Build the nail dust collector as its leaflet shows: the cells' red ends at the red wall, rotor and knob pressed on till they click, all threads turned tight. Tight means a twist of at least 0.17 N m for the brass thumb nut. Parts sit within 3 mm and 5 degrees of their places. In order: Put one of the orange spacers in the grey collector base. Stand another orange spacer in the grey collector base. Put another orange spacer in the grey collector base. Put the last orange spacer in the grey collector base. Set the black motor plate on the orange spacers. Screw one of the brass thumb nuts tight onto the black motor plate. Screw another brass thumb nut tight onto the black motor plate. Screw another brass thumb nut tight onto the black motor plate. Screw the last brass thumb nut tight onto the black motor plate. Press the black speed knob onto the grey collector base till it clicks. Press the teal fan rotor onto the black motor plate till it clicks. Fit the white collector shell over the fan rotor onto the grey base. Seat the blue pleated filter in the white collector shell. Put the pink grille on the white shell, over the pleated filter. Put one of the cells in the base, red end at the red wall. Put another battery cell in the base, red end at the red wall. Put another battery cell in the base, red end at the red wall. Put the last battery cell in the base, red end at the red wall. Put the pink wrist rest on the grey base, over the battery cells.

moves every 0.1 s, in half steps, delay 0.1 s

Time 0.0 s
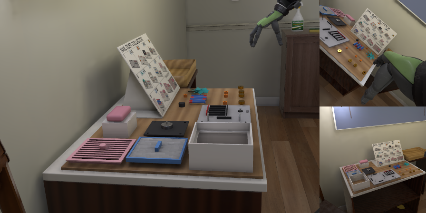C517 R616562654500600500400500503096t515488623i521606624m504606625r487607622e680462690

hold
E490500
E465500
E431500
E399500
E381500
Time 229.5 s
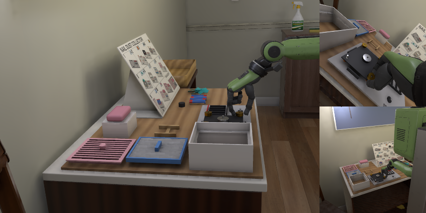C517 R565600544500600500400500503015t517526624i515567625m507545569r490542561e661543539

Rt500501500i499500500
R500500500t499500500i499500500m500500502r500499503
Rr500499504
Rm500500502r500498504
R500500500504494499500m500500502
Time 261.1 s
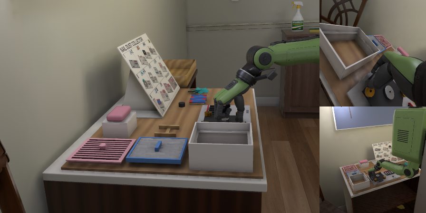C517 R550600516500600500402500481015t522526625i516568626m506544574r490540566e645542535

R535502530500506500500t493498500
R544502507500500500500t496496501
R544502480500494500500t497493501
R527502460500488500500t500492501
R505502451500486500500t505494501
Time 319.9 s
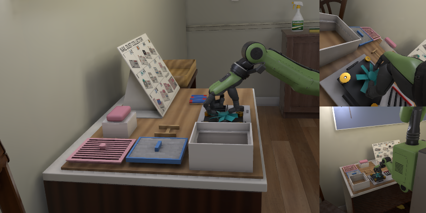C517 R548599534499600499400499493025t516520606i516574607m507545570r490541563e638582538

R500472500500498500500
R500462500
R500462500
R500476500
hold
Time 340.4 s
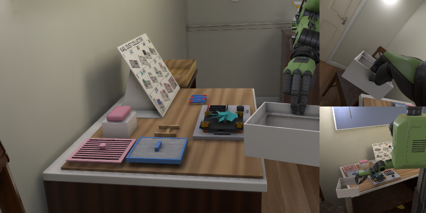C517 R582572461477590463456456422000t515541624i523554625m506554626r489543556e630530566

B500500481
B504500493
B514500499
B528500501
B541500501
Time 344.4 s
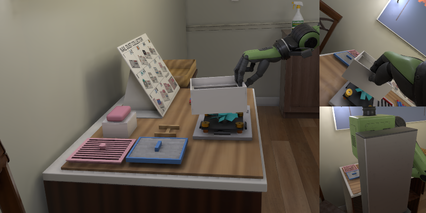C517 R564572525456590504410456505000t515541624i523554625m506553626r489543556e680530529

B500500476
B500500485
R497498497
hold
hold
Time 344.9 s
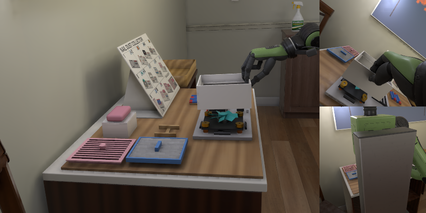C517 R570572531457590508411456513000t515541624i523554625m506553626r489543556e685530526

hold
hold
R500512497502502501500
R497524495502504501500
R495524496500504503500
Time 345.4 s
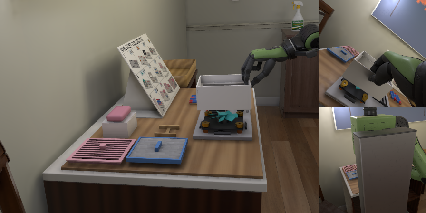C517 R570573531457590508411456513000t515541624i523554625m506553626r489543556e685530524

R497516497
Rt505536480m498476483
R500502500
R498500499
hold
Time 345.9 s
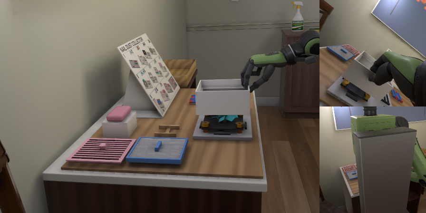C517 R569576531456589509412455514000t515541624i523554625m506553626r489543556e684532521

hold
hold
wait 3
R500498500
hold
hold
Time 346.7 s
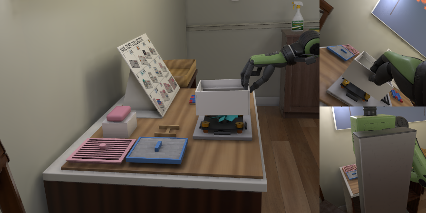C517 R569576531456589509412455514000t515541624i523554625m506553626r489543556e684532521

hold
R498504496
R498510496502500501500
R498514496503500503500
R498514496503500503500
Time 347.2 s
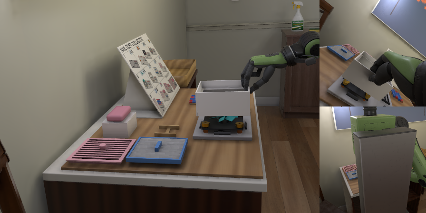C517 R569578531456589509412455514000t515541624i523554625m506553626r489543556e684533520

R498514496
R498516496503500503500
R498516496
R501518496503500503500
R500518497
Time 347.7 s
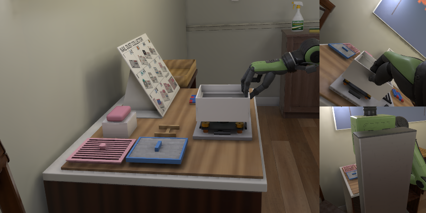C517 R569582530455589511412454513000t515541624i523554625m506553626r489543556e683534516

R500518497
R498516496502500501500
R498518496502500501500
R498520496502500501500
R500518497502500501500
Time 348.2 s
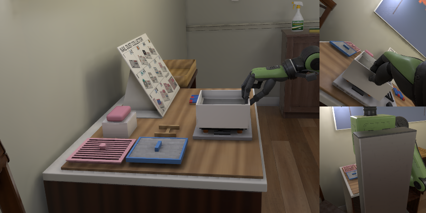C517 R569587529454588513413453513000t515541624i523554625m506553626r489543556e682535512

R500510497
hold
hold
Rt505535481m498475483
R500500500
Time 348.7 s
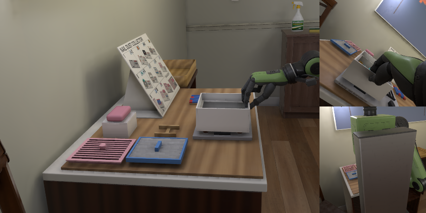C517 R569589529454588514413453513000t515541624i523554625m506553626r489543556e681536511

R500504500
R500506500
R500508500500500503500
R500508497
R500510497502500501500
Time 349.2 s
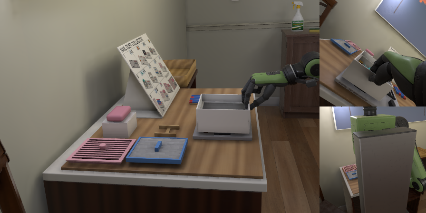C517 R569591530454588514413452513000t515540624i523554625m506553626r489543556e681536511

R500510497
R500510497502500501500
hold
hold
hold
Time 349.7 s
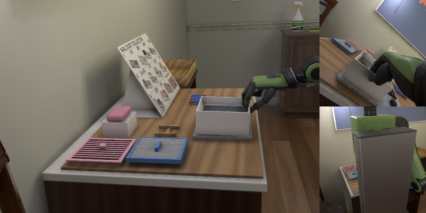C517 R569593529453587514413452512000t515541624i523554625m506553626r489543556e681537509

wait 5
R499502502
R496502505
hold
R499504502
R500506500
R501508498
hold
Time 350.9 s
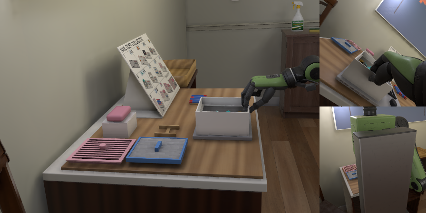C517 R569593530453587514413452512000t515541624i523554625m506553626r489543556e680537510

hold
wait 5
R498510499t502525489i497484493m498482489
R498512499t501508497i499495498m500494497
R500510500t500499500i500501500m500501500
Rt500498500i500502500m499502500
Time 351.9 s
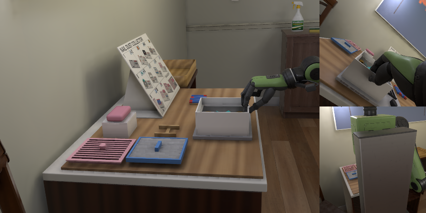C517 R569593529453587515414451512000t515540624i523555625m507554626r489543556e680537509

R500504500t500496500i500502499m499502499
R500494500t500495500i500503499m499504499r500500501
R500478500501498498500t500486500i500512500m500514499r500498505
R500466503i500510501m500512500r501497506
R494456510497500495500t500492501m500507500r501498507
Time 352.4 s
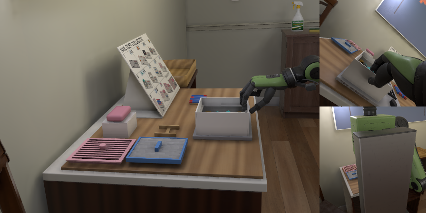C517 R569592529454587515413452512014t515533624i523562625m506562625r489542557e681537510

R486452522489506488500m500501500r500500505
R477456539485514484500r500500504
R473464553483520480500
R473470561484526481500
R476472561486530483500
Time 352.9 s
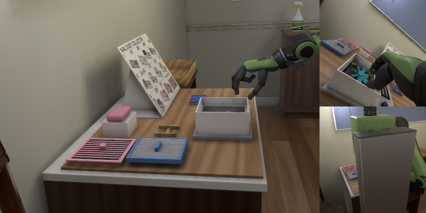C517 R566581537465593509410464523029t515525625i523568626m506569625r490540566e678536523

R481474555490528484500
R485476548493526486500
R489480541495522490500
R492484530497516495500
R497490519498510496500
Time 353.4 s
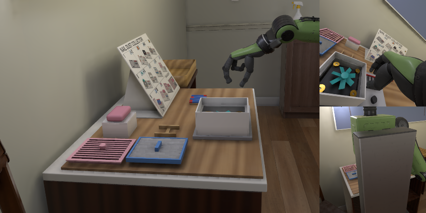C517 R562575550479598507415478548029t515525625i523568626m506569625r490540566e668536536

R498496509
hold
hold
R498500499
B500500506
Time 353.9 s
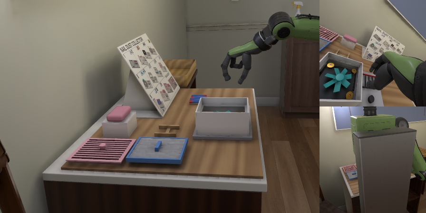C517 R562574553481598507417480552029t515525625i523568626m506569625r490540566e666536538

B500500516
B500500530
R499500499 B500500542
R497500497500498500500 B500500553
B500500561
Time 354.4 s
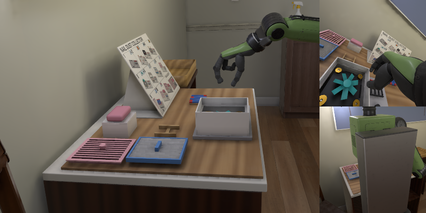C517 R555574546481598506413480545029t515525625i523568626m506569625r490540566e659537539

B500500569
R499500498500500500500 B500500574
B500500578
B500500580
B500500580
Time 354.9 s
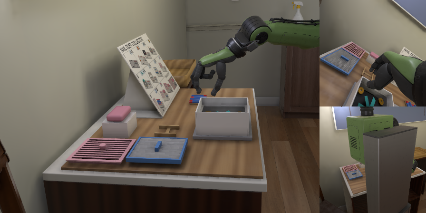C517 R533574518479598500404480518029t515525625i523568626m506569625r490540566e638537540

B500500577
B500500572
B500500566
B500500559
B500500549
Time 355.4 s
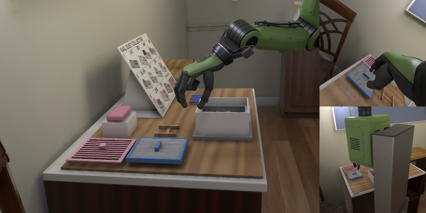C517 R521574486480598495402480492029t515525625i523568626m506569625r490540566e616537536

R502500502 B500500538
B500500525
B500500513
R501498504
hold
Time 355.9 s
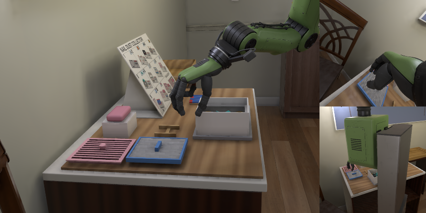C517 R519574474481598493404480482029t515525625i523568626m506569625r490540566e606537532

R500500500
hold
hold
R498502500
R491510509502506498500
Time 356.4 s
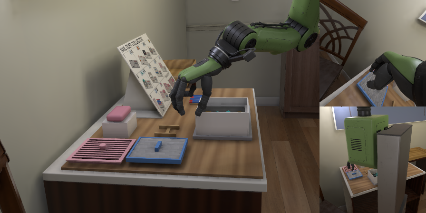C517 R519574474481598493404480482029t515525625i523568626m506569625r490540566e606536533

R480518517501512494500
R467528526503516492500
R460536533503520492500
R453542540503524490500
R449544545504528487500
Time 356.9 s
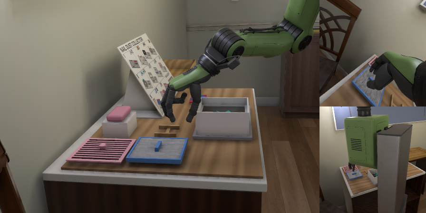C517 R512581481486599497401486495029t515525625i523568626m506569625r490540566e602537531

R449542547504528487500
R455538544503524490500
R463532539503520492500
R470524532503516494500
R478514521501512496500
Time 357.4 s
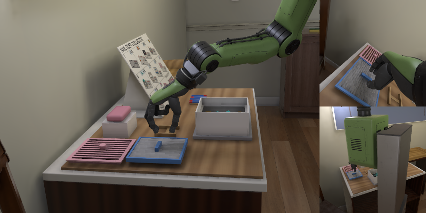C517 R501592491496600502401496517029t515525625i523568626m506569625r490540566e591539526

R488508514502508498500
R495504509
hold
R500498500500500500500
hold
hold
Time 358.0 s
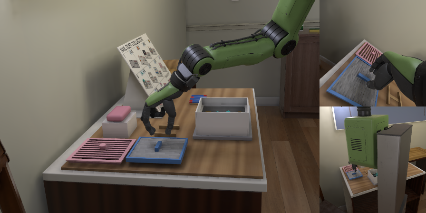C517 R498593494498600502402498521029t515525625i523568626m506569625r490540566e588539524

R500500500
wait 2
R498506496
R493514493
R493518491498498498500
R495520491
R495522495
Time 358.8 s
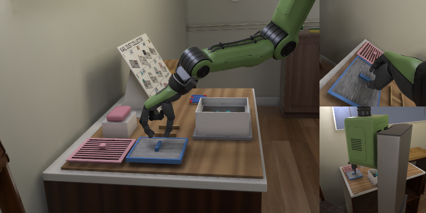C517 R497595493499600502402498521029t515525625i523568626m506569625r490540566e588540522

R496520497498500500500
R498516498
R500512500500500500500
R500512500
R500514500500500500500
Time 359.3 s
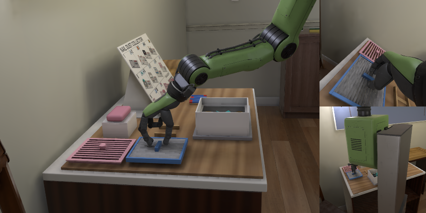C517 R497600492499600500402499520029t515525625i523568626m506569625r490540566e587541520

R500510500
R500504500500500500500
hold
hold
Rt501507500i501494500m500495500
hold
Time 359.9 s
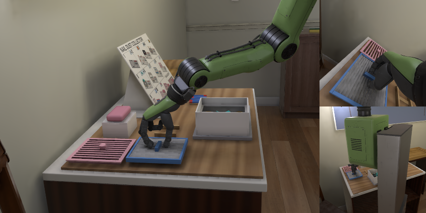C517 R497602492500600500402500520029t514525625i523568626m506569625r490540566e587541519

Rt501507500i500493500m500495500
Rt500507500i500493500m500495500
Rt500507499i500498499m500495500
Rt500508499m500494500
Rt500507499m500497499
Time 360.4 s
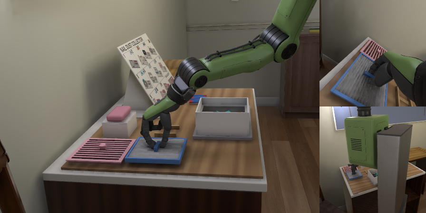C517 R496602492500600500402500520011t515535625i524560626m506560626r490540566e587541519

Rm500500499
Rt500504499i499498500m500497499
Rt501509496i499495498m500493497r500501498
Rt502515494i498492498m499489496r500500497
R500500502r500500497
Rr500500497
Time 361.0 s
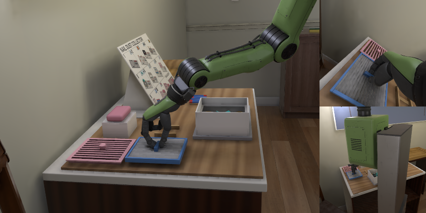C517 R497603492500600500402500520006t515538624i523559625m506559625r490541564e587541519

Rt501515494m500492496r500500497
Rr500500497
Rr500501497
hold
R500490500500502500500r500501497
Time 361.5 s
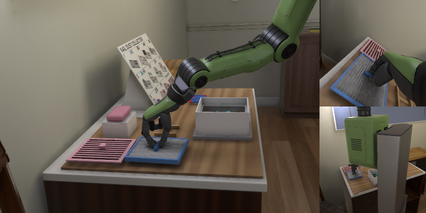C517 R497602492500600500402500520005t515538624i523559625m506558625r490541559e587541519

R502470500500504500500
R514454498500504500500
R536444496502502500500i500493497r500501499
R556438495502500502500
R570434497
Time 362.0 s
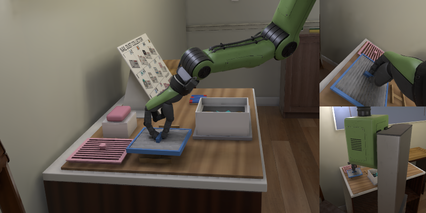C517 R500594492500600501403499522005t515538624i523559625m506558625r490542556e589540523

R576436496
R570442495500498500500
R558452493
R548464494
R532476496
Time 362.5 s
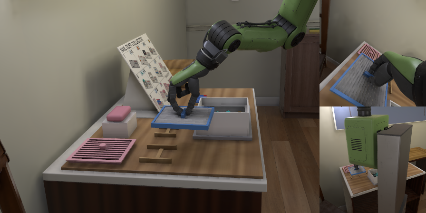C517 R517578491498600501402498521005t515538624i524558625m506558625r490543556e598534536

hold
R504498498
hold
hold
R500500500500498500500 B500500496
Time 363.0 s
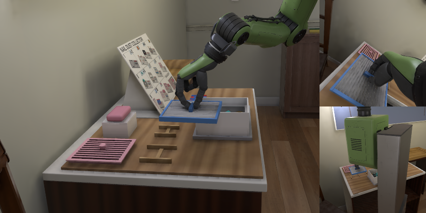C517 R522575491498600501402498521005t515538624i524558625m506558625r490543556e600533538

B500500482
B500500463
R502500502 B500500447
R503500504 B500500439
R502500502500502500500 B500500439
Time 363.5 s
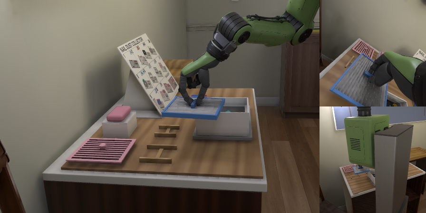C517 R525575502499600502404498529005t515538624i524558625m506558625r490543556e608533541

R500498500 B500500446
R499498498500500500500 B500500459
B500500477
R497500499
R497500497
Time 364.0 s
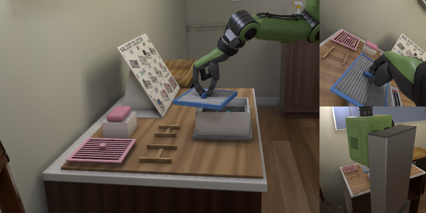C517 R535575522499600502411498546005t515538624i524558625m506558625r490543556e623533546

hold
hold
hold
R503500501t500515494m500493497r500501500
R515500509501498502500
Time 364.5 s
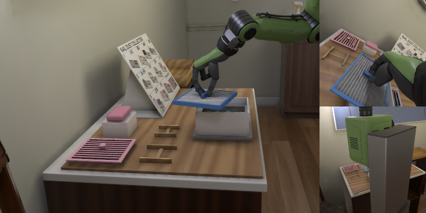C517 R534575521499600502411498546005t515538624i524558625m506558625r490543556e622533546

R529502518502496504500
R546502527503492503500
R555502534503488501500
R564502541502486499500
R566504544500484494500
